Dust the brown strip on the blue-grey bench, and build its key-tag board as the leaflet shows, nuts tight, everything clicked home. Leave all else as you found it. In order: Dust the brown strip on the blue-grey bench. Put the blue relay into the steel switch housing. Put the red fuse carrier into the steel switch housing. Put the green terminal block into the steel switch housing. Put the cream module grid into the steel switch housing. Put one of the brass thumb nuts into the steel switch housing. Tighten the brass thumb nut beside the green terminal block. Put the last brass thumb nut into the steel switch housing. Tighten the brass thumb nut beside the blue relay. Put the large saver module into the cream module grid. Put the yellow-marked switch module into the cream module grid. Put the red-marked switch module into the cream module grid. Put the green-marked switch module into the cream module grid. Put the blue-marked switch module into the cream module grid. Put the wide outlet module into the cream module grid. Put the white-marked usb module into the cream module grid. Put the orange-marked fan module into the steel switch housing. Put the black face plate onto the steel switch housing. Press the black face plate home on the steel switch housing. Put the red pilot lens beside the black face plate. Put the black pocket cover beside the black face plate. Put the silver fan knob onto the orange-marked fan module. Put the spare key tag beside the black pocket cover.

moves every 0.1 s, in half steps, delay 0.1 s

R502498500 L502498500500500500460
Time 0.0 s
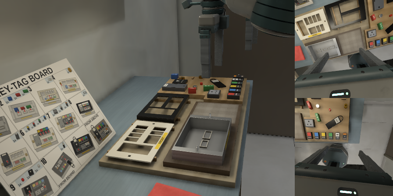C521 R607566562500600500548500588128e661510626 L546564474500600500548500588128e562509392

L497498486500486500460
L486498463500462500460
L473498430500438500476
L460496401500420500500
L450498376500410500500
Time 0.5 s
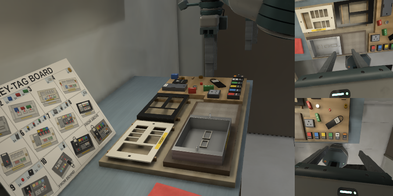C521 R607566562500600500548500588128e661510626 L543564468500600500528500596064e563510388

L442498361500402500500e549512409
L439498355500394500500
L437498351498388500500
L437498351498382500500
L437498350498380500500
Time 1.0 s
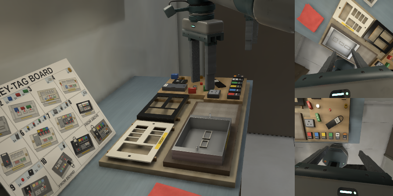C521 R607566561500600500548500588128e661510626 L531563440501600501458500591064e573513370

L437498350498378502500
L437498350498376502500
L439500349498374502500e532506463
L437504352498374500500
L439520355498376500500
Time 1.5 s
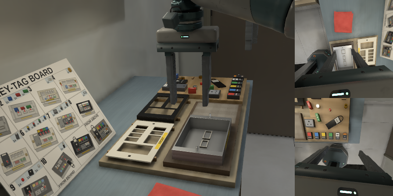C521 R607566561500600500548500588128e661510626 L518564409501600501404500526064e582516358

L442542363498380500500
L450576380498384502500
L458606402496388502500
L471626431496392502500
L482632456498398502500
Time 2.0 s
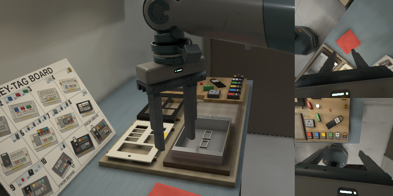C521 R607566561500600500548500588128e661510626 L507577384501600501416501446064e585520354

L491618475498408502500
L497596488498416502500
L500564496498436502500
hold
L502512502500484502500
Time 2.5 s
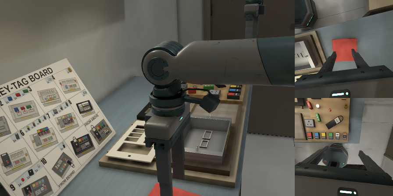C521 R607566561500600500548500588128e661510626 L505598379501600500460500408064e586525354

hold
hold
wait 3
L504494502
L504492502
hold
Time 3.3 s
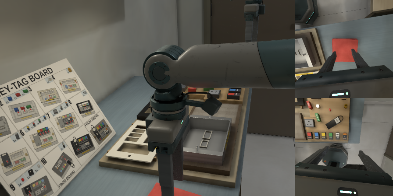C521 R607566561500600500548500588128e661510626 L505599380500600500464500407064e586526353

hold
hold
hold
L490526497e483500516
L477556492e472508525
L477574492e473512527
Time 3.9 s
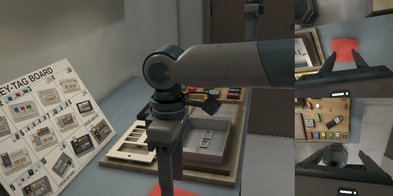C521 R607566561500600500548500588128e661510626 L504600379500600500464500407064e586526353

L485572493
L496546498
hold
hold
hold
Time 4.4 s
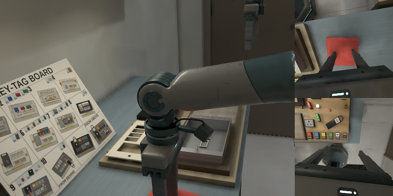C521 R607566561500600500548500588128e661510626 L501611379500600500464500407064e583528357

L502502500
hold
hold
hold
L502500500500500500490
L502500500500500500490
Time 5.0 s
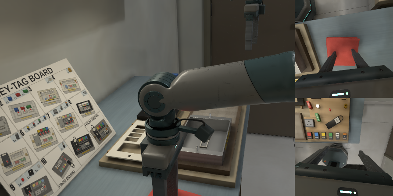C521 R607566561500600500548500588128e661510626 L501611379500600500464500407064e583528357

L502500500500500500490
L504502500500500500490
L504502502500500500490
L504500502500500500490
L504500500500500500490
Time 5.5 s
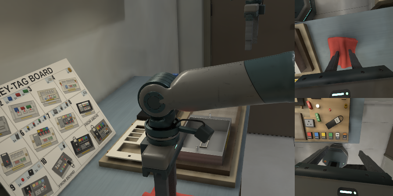C521 R607566561500600500548500588128e661510626 L501611379500600500464500407034e582528357

L502500500500500500490
L502502500500500500490
L502502500500500500490
L504502500500500500490
L504502500498500500492
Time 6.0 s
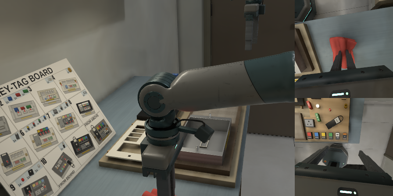C521 R607566561500600500548500588128e661510626 L501611379500600501464500407012e582528357

L504502500498500500494
L502502500498500500495
L502502500500500500495
L502502500500500500495
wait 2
L504482498
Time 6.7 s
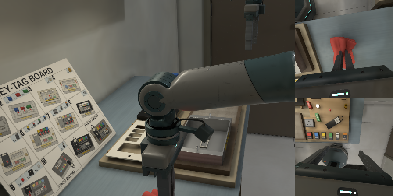C521 R607566561500600500548500588128e661510626 L501611379500600500464500407010e582528357

L504460498
L504434500
L502414504
L507394509
L510382521
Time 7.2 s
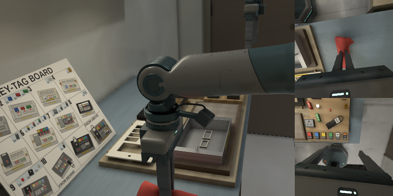C521 R607566561500600500548500588128e661510626 L501602378499600500464500407009e584526356

L519378552
L531384585
L542410618500500498500
L550436642e477476526
L556466655e471480533
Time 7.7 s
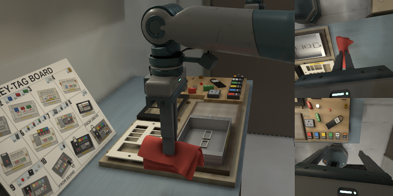C521 R607566561500600500548500588128e661510626 L506580393499600499464499407009e584521356

L556484661e464482542
L558494663
L558498663
L558498663
L559500665
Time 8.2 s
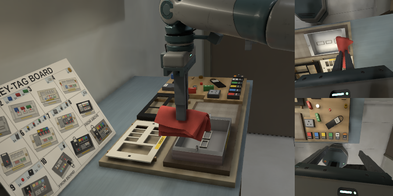C521 R607566561500600500548500588128e661510626 L516577424499600499464499407009e577518363

L559500665e446484582
L558498663e445480592
L558498663
L558498663
L556498661
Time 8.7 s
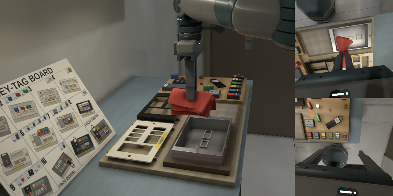C521 R607566561500600500548500588128e661510626 L528577457500600499464499407009e567515379

L556498661
L556504661e457488631
L558516659e461494638
L555540651e469506632
L550566636
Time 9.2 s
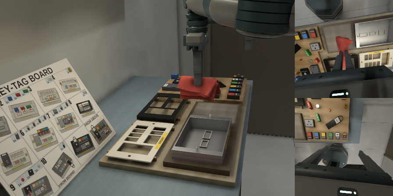C521 R607566562500600500548500588128e661510626 L538579490500600499464499407009e557512404

L536588601
L522600564
L513598531
L507586511
L504556502502500500500
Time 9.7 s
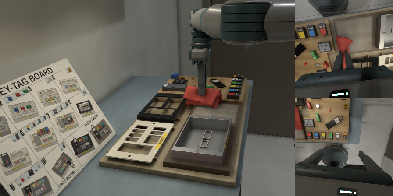C521 R607566562500600500548500588128e661510626 L544597507500600499464499407009e554519422

L502528500
hold
hold
hold
hold
L502508498
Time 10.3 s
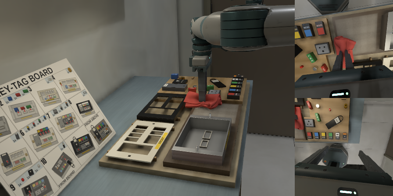C521 R607566562500600500548500588128e661510626 L544601507500600500464500407009e553523423

L506508497
L527510489
L552510479
L575510470
L587508465
L591508463
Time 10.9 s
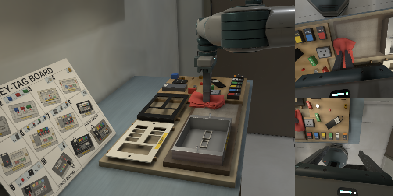C521 R607566562500600500548500588128e661510626 L550602505499600500464500407009e554523420

L591508463
L589510463
L584510459
L553510445
L516510434
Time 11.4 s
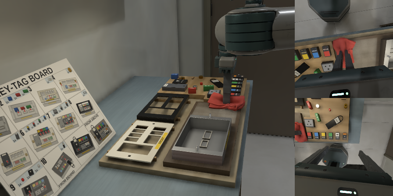C521 R607566562500600500548500588128e661510626 L566602498499600501464500407009e554524415

L473510452
L444510481
L425510510
L416512524
L414512529
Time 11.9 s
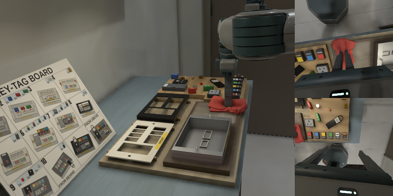C521 R607566561500600500548500588128e661510626 L563602492501600500464500407009e556525408

L414512529
L414510529
L416510524
L429510493
L450510459
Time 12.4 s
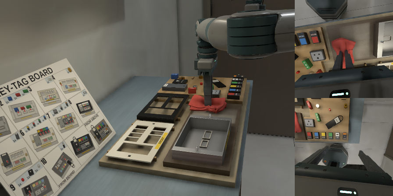C521 R607566562500600500548500588128e661510626 L546602498501600500464500407009e554526414

L494510442
L534510442
L568510453
L584510457
L591510461
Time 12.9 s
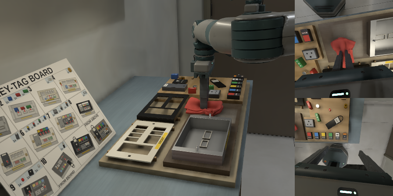C521 R607566562500600500548500588128e661510626 L544602491499600501464501407009e556526406

L591510463
L591510463
L584512459
L555510444
L516510434
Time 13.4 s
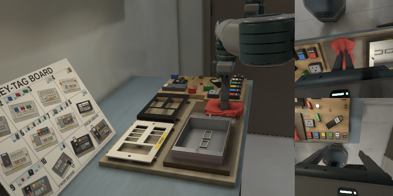C521 R607566562500600500548500588128e661510626 L561602484498600501464500407009e558527399

L475512450
L444512481
L427512509
L416512524
L414512529
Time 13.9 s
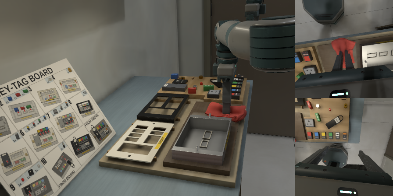C521 R607566561500600500548500588128e661510626 L558602478501600500464501407009e560527393

L413510531
L415510531
L416510524
L429510493
L452510459
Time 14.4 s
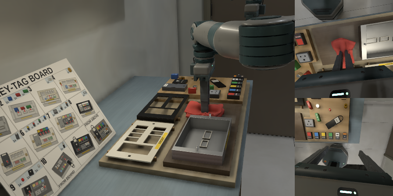C521 R607566562500600500548500588128e661510626 L541602484501600500464500407009e557528401

L494510442
R502498498 L536510442
L567512451
L584510457
L589510463
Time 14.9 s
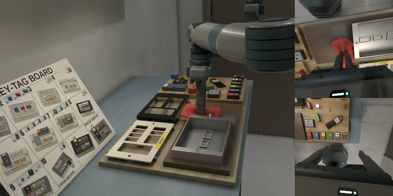C521 R607566562500600500548500588128e661510626 L539602477499600501464500407009e560528394

L591512463
L591512463
L587512465
L565510471
L540510482
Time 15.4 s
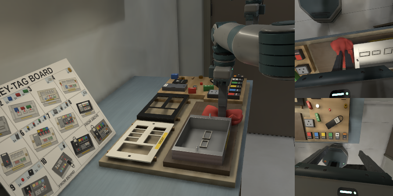C521 R607566562500600500548500588128e661510626 L555602470498600501464500407009e563529385

hold
hold
hold
hold
L508492495
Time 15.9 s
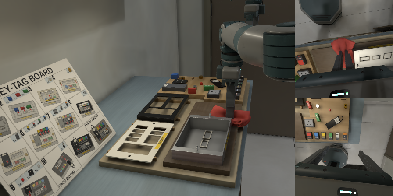C521 R607566562500600500548500588128e661510626 L560602469499600501464500407009e564529384

L508470495
L506444497
Re498504500 L502422496e500462500
L492404485
L481398466
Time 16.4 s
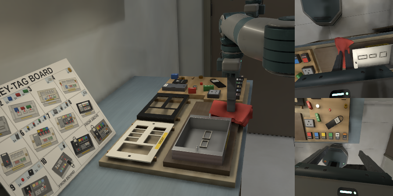C521 R607566562500600500548500588128e661510626 L560593468500600500464500407009e564526383

L459408434
L440428401
L426452379
L418474365
L416488362
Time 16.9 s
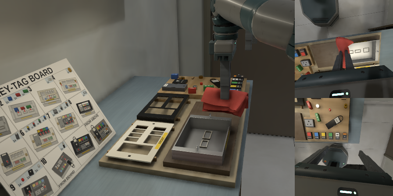C521 R607566562500600500548500588128e661511626 L550578452501600500464501407009e571520372

L416494362e555504430
L416498362498500500500
L416498364
L414498362
L414498362
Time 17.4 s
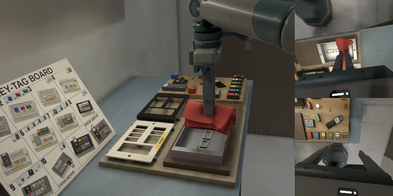C521 R607566561500600500548500588128e661511626 L532577424502600500464501407009e582522358

L414498362
L416500362
L416512364
L417526368
L424556381
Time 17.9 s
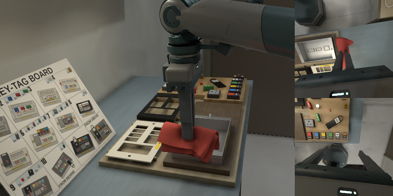C521 R607566561500600500548500588128e661511626 L514578396502600501464501407009e586523353

Re498500498 L436582398e485512516
L457600428
L474604456498500502500
L488598481
L495590494
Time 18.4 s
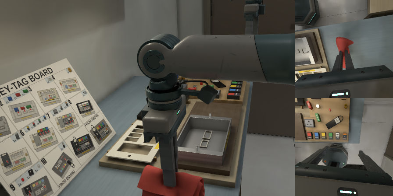C521 R607566561500600500548500588128e661510626 L504596379502600500464501407009e585526355

L500576500
L502562502
L502540502
hold
hold
